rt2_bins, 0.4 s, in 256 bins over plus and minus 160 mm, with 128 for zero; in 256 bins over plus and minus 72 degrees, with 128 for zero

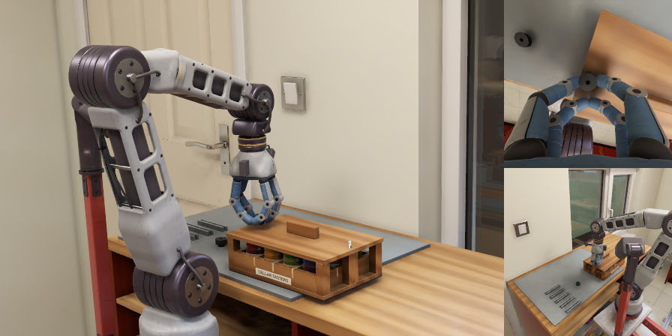R 557 58 111, 0 -1 -100, 47 -88 1, 20, tips 18 -18 146, 18 18 146, -18 6 142, -18 -5 142. Base. Camera -418 -1314 601, 56 80 -22, 81 -58 -5

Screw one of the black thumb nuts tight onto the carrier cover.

0 128 140 128 129 128 42 244 128 128 128 128 128 128 128 128 128 128 128 128 128 128 128
